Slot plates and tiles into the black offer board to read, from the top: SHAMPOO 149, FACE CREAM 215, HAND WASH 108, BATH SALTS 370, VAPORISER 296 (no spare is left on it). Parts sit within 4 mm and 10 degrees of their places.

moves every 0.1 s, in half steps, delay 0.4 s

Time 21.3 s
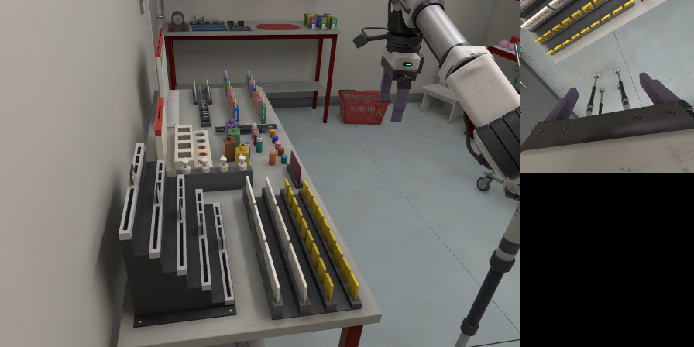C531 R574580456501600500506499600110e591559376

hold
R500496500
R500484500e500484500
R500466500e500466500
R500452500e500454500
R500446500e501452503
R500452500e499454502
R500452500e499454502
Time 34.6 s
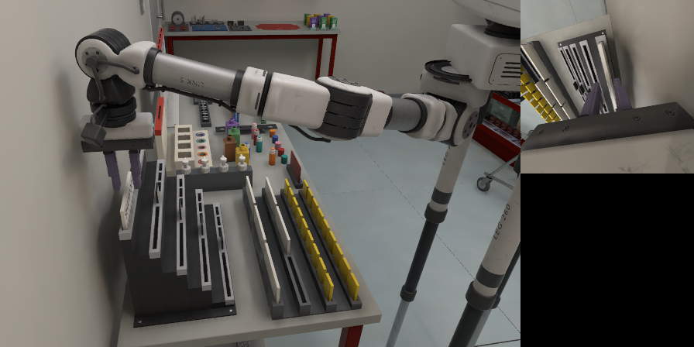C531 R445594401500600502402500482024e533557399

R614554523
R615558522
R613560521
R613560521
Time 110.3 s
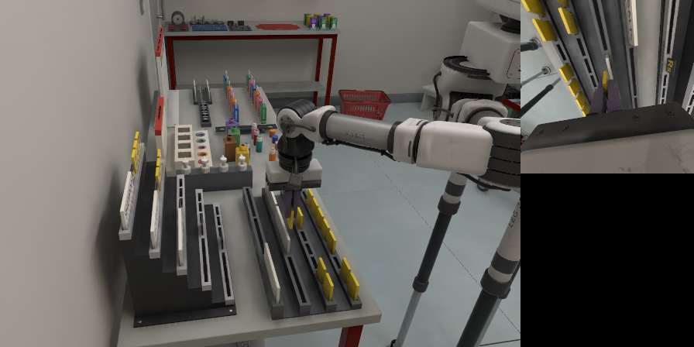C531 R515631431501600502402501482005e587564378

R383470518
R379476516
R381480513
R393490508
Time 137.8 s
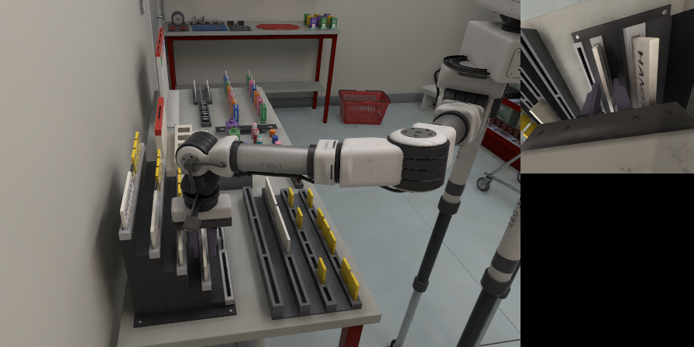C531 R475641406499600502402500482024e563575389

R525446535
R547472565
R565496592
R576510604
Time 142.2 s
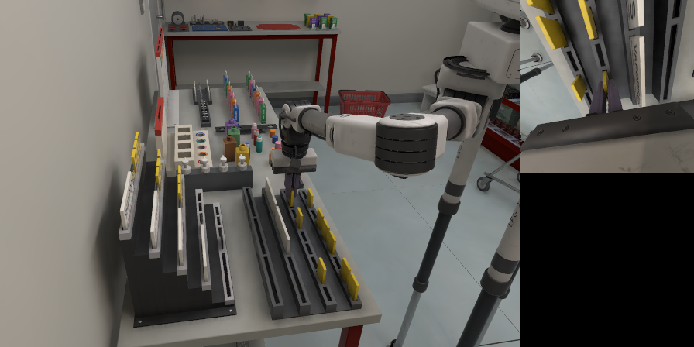C531 R524647473500600500402500482005e561568392

R396464438
R394478437
R393488435
R391500434
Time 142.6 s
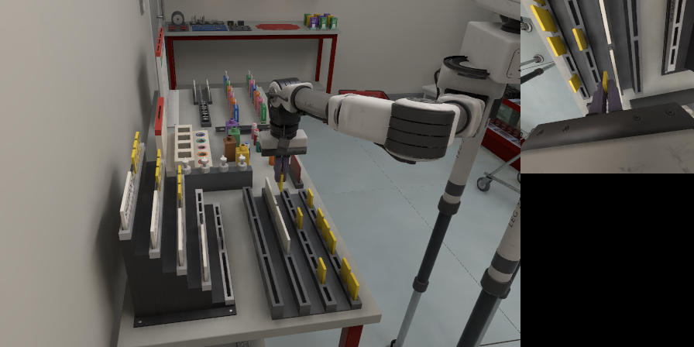C531 R511632466500600501402500482005e563562392

R393508435
R407516443
R422524454
R445530468
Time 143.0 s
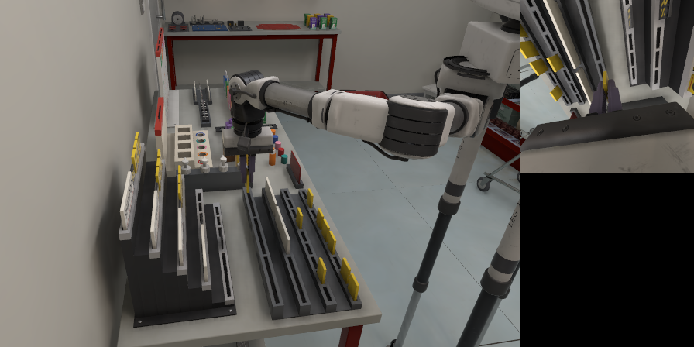C531 R490627453501600502402501483005e558564395

R465534478
R482530490
R494524498
R499514502
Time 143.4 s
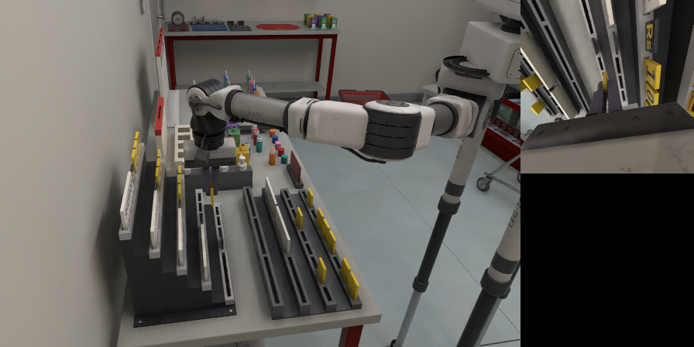C531 R472631442501600502402501483005e551569401

R502510501
R500504500
hold
hold
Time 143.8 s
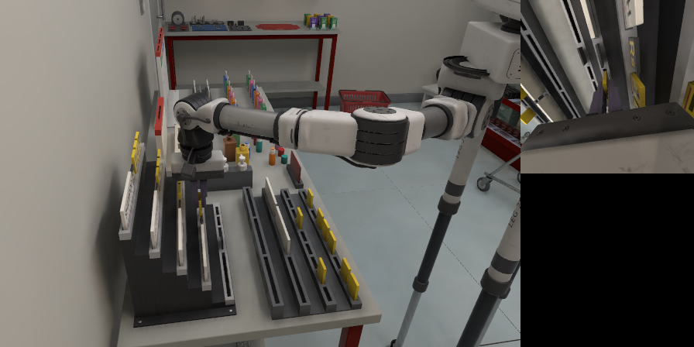C531 R468636440500600502402500482005e550572402

hold
R500502500
R500506500
R500512500
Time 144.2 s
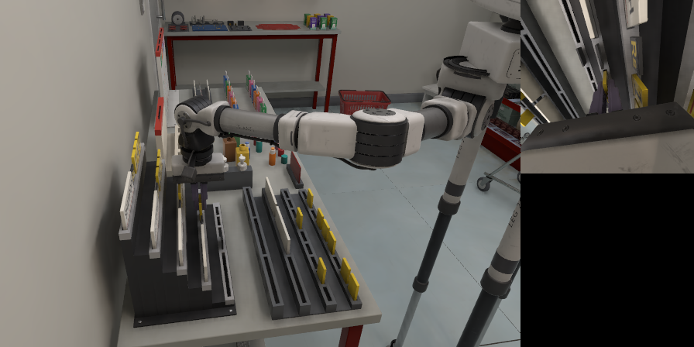C531 R468637440500600502402500482005e550572402

R500514500
R500516500
R500518500
R500512500
hold
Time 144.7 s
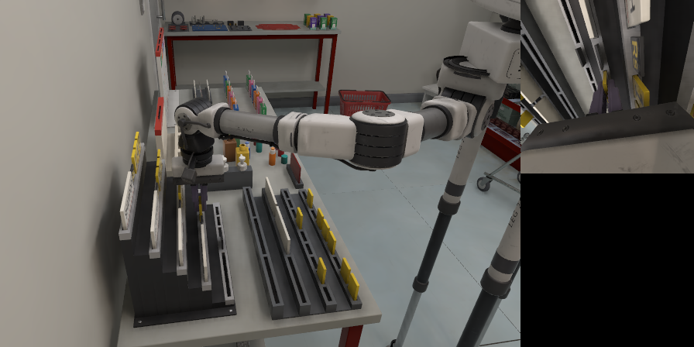C531 R468639440500600502402500482005e550573402

hold
R500502500500498500519
hold
hold
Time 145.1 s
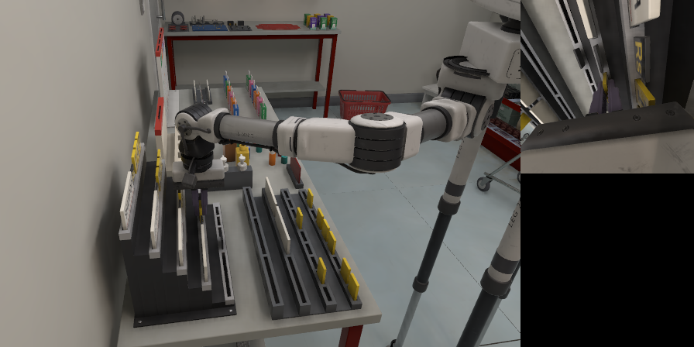C531 R468641440500600502402500482005e550574402

hold
R500500500
hold
R500486500
R500464500
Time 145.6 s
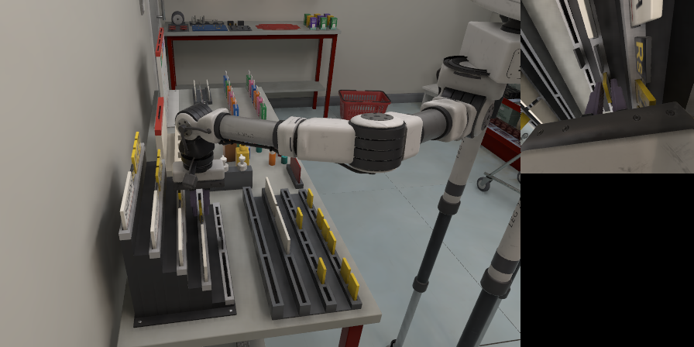C531 R468641440500600502402500482024e550574401

R506442500
R519428500
R548438501
R585470502
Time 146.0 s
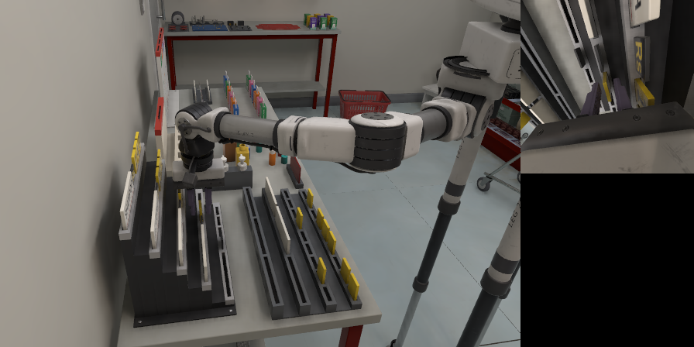C531 R468638440500600502402500482024e550572402

R613498502
R623512503e580496439
R624518506
R622522505
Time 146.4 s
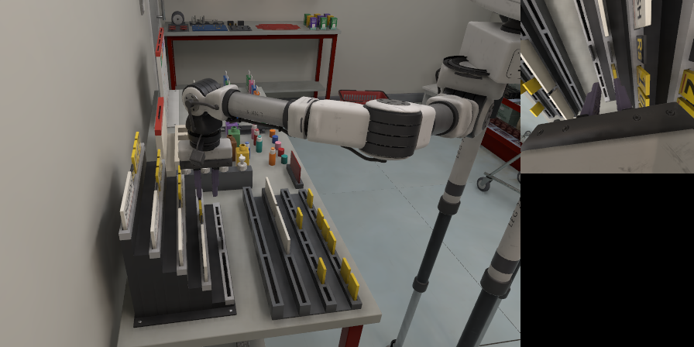C531 R478627440499600501402500482024e557565396

R622526505
R622528505
R620532504
R618536504
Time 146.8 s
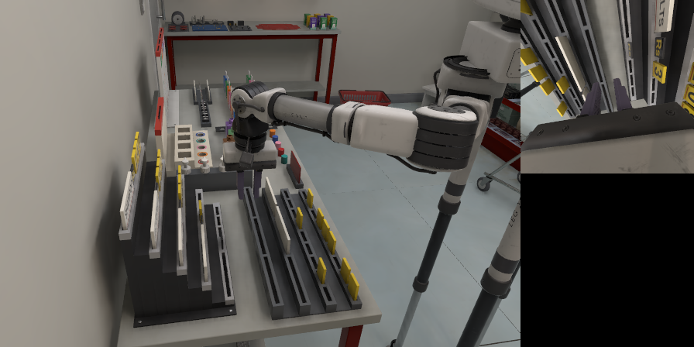C531 R503630441499600501402499482024e573564385

R610540503
R595538505
R570536503
R547536502
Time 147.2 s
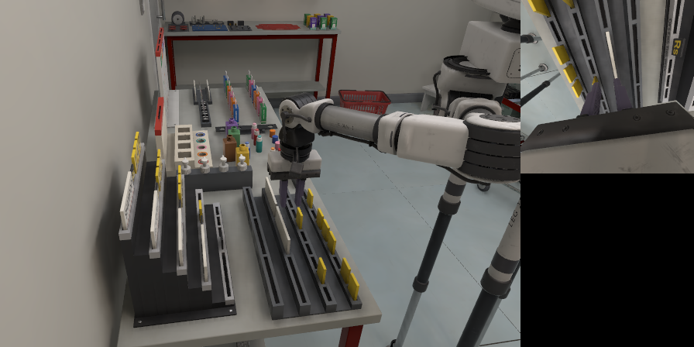C531 R527637441499600500402500482024e590564377

R527532500
R512524502
R502514501
hold
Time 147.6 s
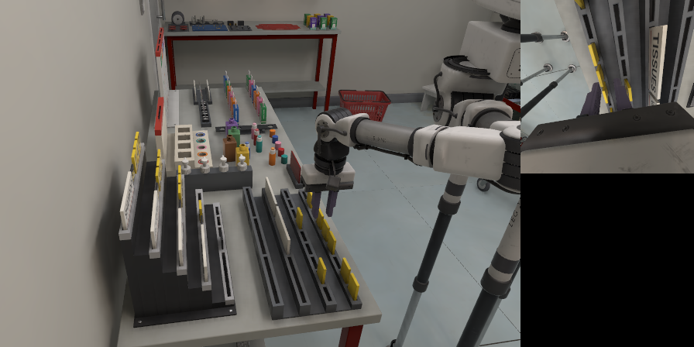C531 R542644442500600500402500481024e600567374

hold
hold
R501518498500502500500
R501536498
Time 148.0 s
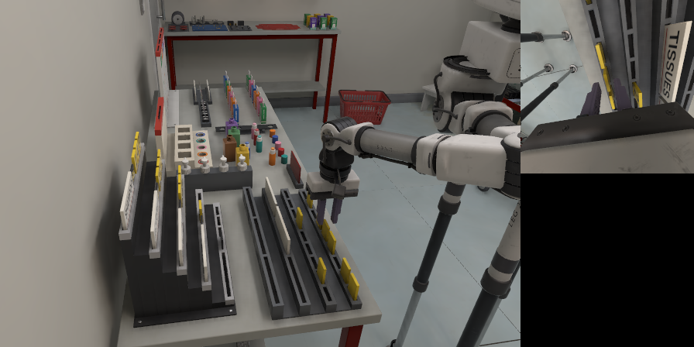C531 R544648442500600500402500481024e600568374

R500538500
R500526500
R500512500
hold
hold
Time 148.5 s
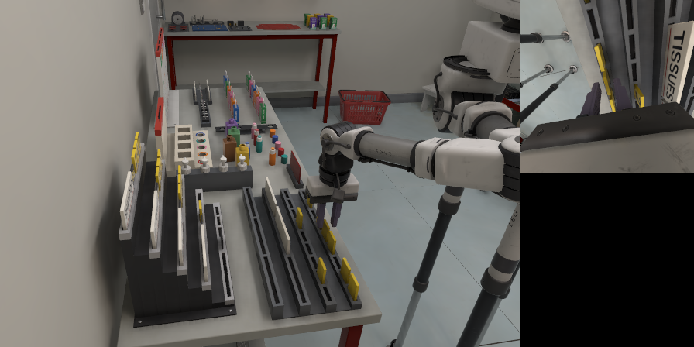C531 R544652441500600500402500482024e599571374

R500500500500500500476
hold
hold
hold
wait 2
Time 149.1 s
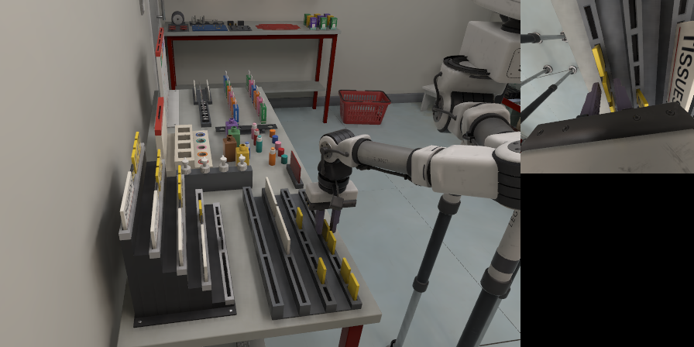C531 R544655441500600500402500482024e599572374

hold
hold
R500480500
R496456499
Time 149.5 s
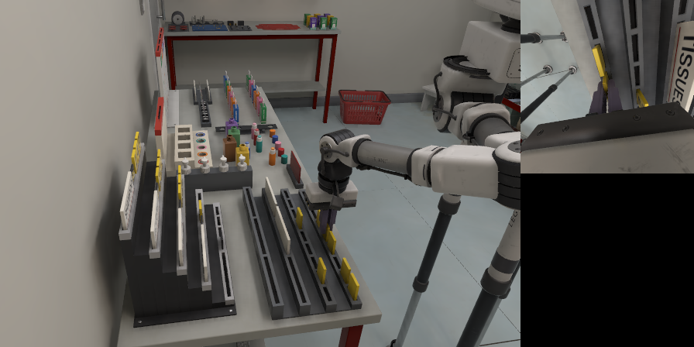C531 R544655441500600500402500482005e599572374

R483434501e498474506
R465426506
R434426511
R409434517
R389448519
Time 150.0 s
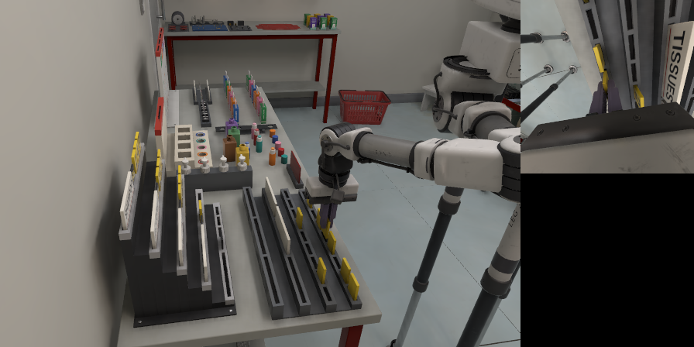C531 R543647441500600500402500482005e599568374

R382462521
R378472520
R376480520
R375488517
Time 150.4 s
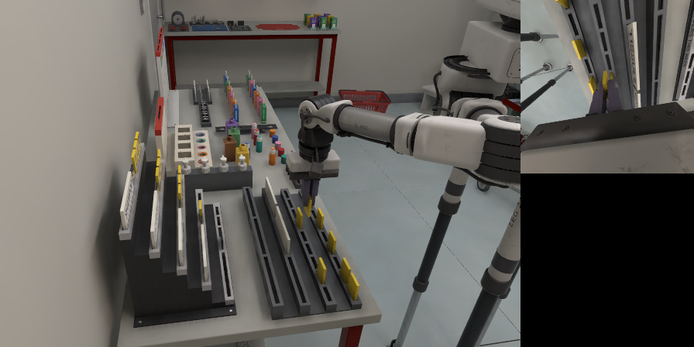C531 R526633445500600501402501483005e586563379

R376494515
R374502513
R377508510
R389514505
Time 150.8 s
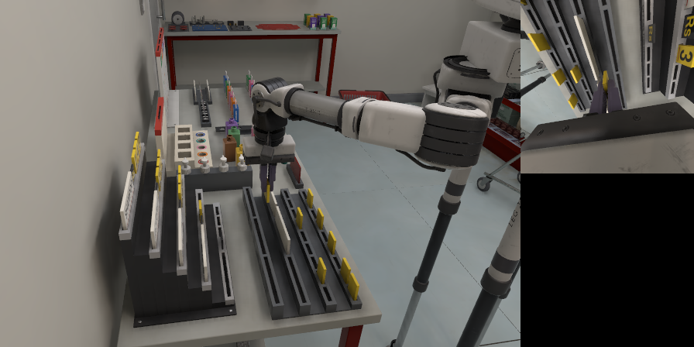C531 R501628449501600501402501483005e567563389

R408520500
R434528496
R458530493
R479528493
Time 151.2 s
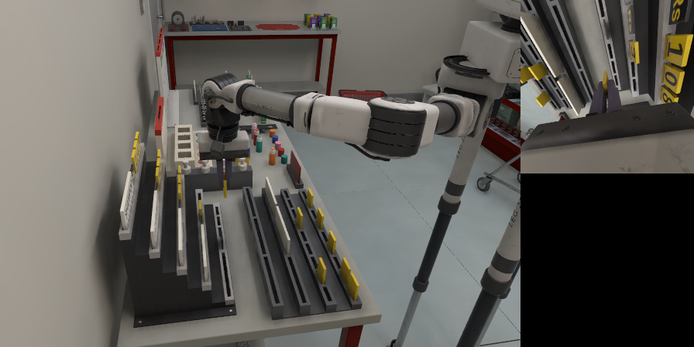C531 R477629452501600502402501483005e551566401

R493524496
R499516497
R501510498
hold
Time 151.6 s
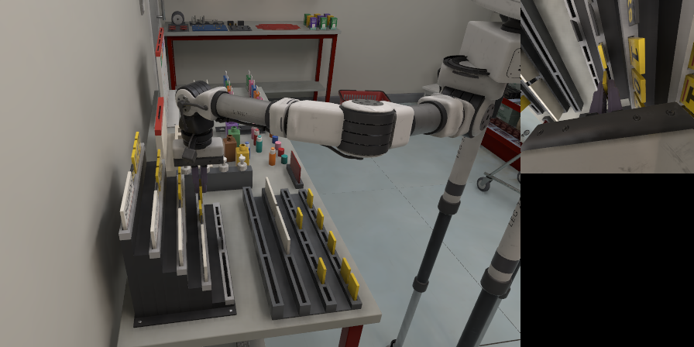C531 R467634451500600502402501483005e545571407

hold
hold
R502502501
R502506501
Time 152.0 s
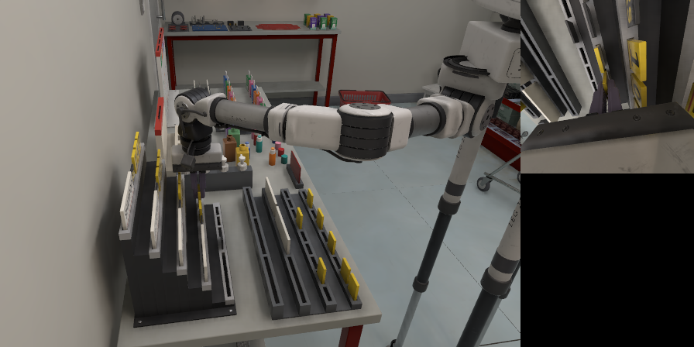C531 R466637451500600502402500483005e545572407

R503510499
R500514500
R500516500
R500518500
R500512500
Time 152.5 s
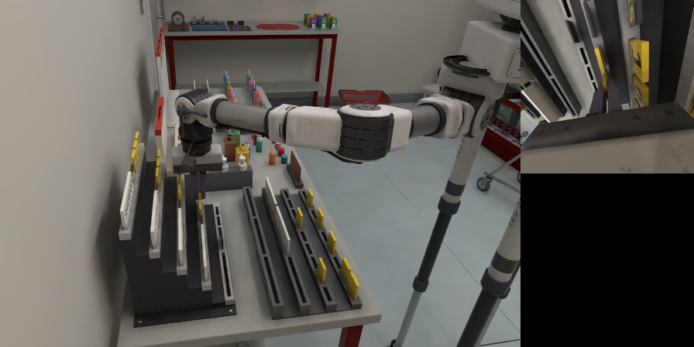C531 R467638451500600502402500483005e545572407

hold
hold
R500502500500500500519
hold
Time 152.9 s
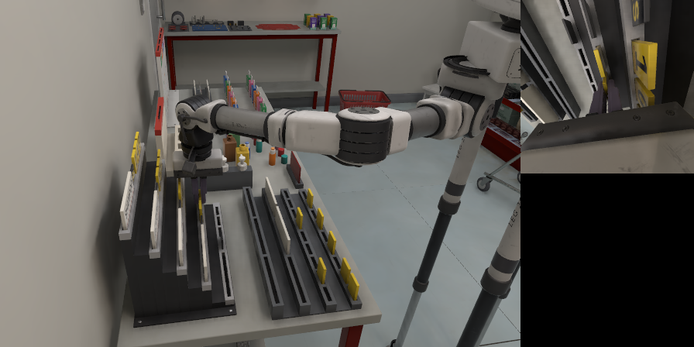C531 R467641451500600502402500482005e545574407

hold
hold
hold
hold
R500486500
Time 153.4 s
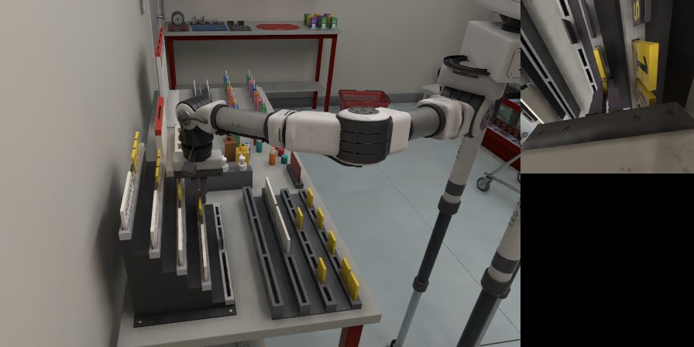C531 R467641451500600502402500482020e545574407

R500462500
R508444494
R524442484
R551458466
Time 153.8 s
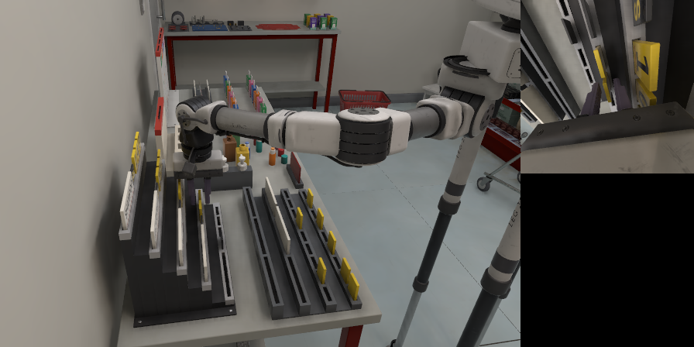C531 R467641451500600502402500482024e545573407

R582484446
R603504434
R610510430501500498500
R610514430
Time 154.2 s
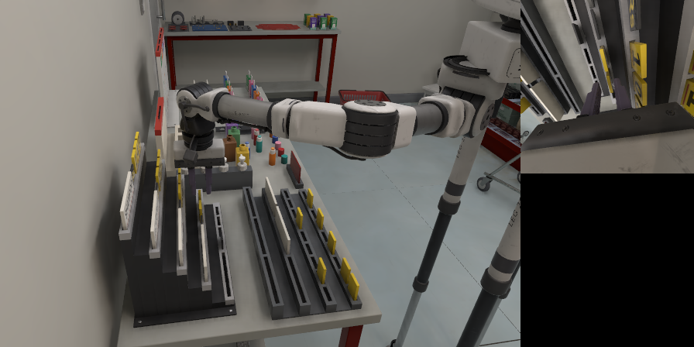C531 R470630449500600501402500483024e550567402

R610516430
R610518430
R611518428e618508451
R610520430
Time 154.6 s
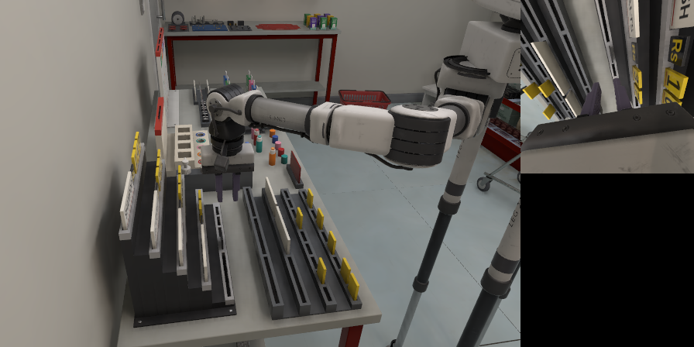C531 R490631435500600501402500482024e570565386

R610522430
R601526438
R586528446
R566530458
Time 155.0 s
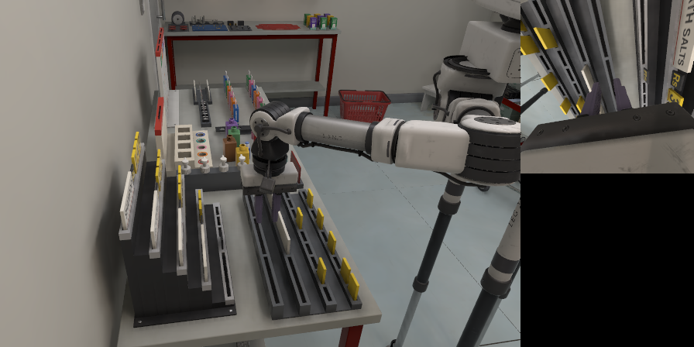C531 R512634421500600501402500482024e594566376

R545532470
R526530483
R513522493
R503512499
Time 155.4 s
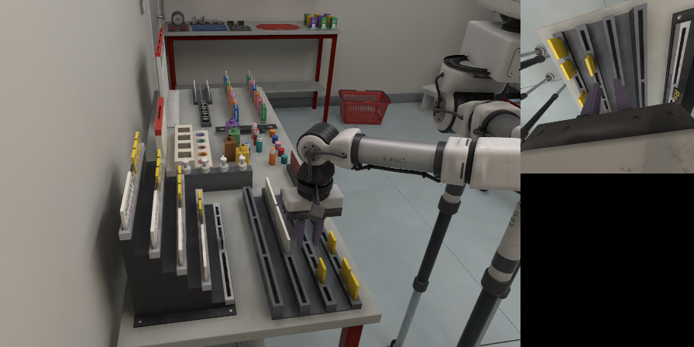C531 R532640408500600501402500482024e615568373

R500506500
hold
hold
hold
